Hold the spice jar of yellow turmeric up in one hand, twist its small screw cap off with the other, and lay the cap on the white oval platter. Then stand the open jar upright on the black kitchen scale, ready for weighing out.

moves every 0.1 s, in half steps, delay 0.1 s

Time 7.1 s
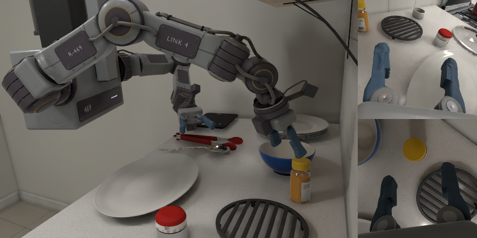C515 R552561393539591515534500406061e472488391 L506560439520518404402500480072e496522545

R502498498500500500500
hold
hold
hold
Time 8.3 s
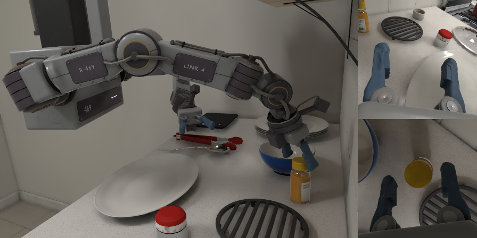C515 R561571397539591515534501406061e477503393 L506560439520517404402500480072e496522545

R509520505
hold
hold
hold
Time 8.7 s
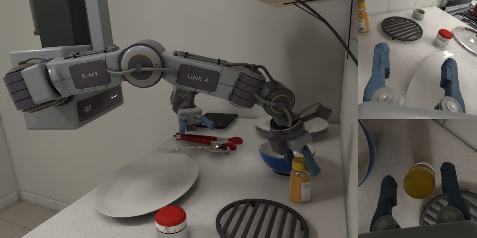C515 R562574397539591515534500406061e479509394 L506560439520517404402500480072e496522545

R500500500500500500460
R500500500500500500460
R500500500500500500460
R500500500500500500460
R500500500500500500460
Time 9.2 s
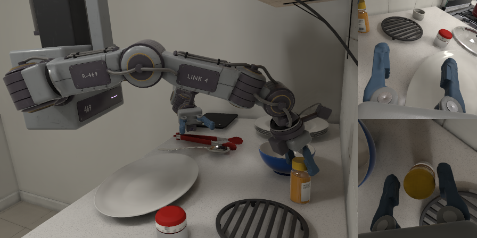C515 R562574397540591515534500406048e479509394 L506560439520517404402500480072e496522545

R500500500500500500460
R500500500500500500490
R500500500500500500490
R500500500500500500490
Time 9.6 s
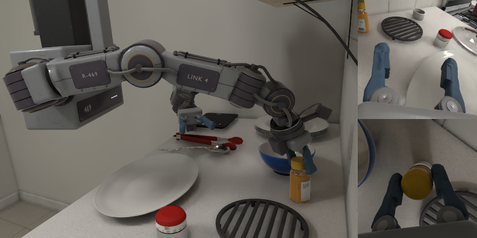C515 R562574397540591515534500406037e479509394 L506560439520517404402500480072e496522545

hold
R500498500
R500482500
R500458500
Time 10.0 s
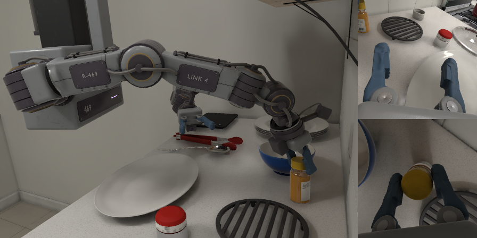C515 R562574397539591515534500406037e479509394 L506560439520517404402500480072e496522545

R498426500
R490404504
R465400518500496500500
R435412534500492500500e449374499
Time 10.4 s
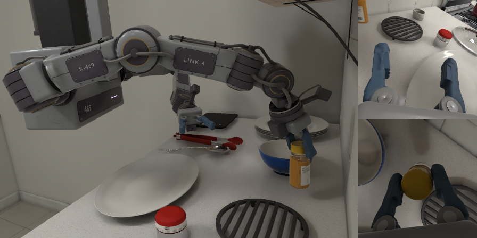C515 R561562398540590514534500406037e477502394 L506560439520517404402500480072e496522545

R405440549500488500500
R384468559500486502500 L500500500
R375490563498484502500
R373498565498484502500
